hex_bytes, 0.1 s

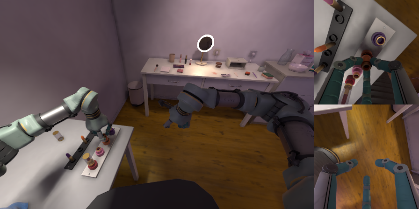R 82 436 392, -12 92 38, 83 -11 54, 49, tips 0 -33 146, 28 16 146, -28 17 146. L -275 516 372, 0 100 0, 62 0 79, 19, tips 0 17 145, 16 -9 146, -16 -8 146. Base. Camera 586, 0 64 77, 100 0 0

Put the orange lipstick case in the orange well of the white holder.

800800800800800800A718008008008008008008008008008067FF81C800800800F77800800800800800800800800800800800800
